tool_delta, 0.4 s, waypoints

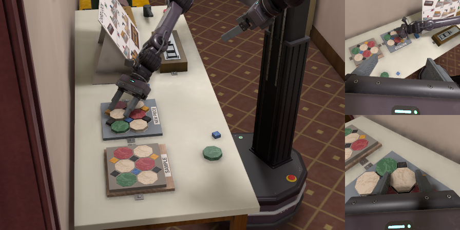R -179 1027 1506, -49 55 -67, -81 0 59, 57. L 179 672 1405, -66 68 33, 44 -1 90, 110. Base. Camera 1920, 0 57 82, 100 0 0

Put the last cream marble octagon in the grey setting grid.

R496500502500500500492 L500500500500500500500 B500500500
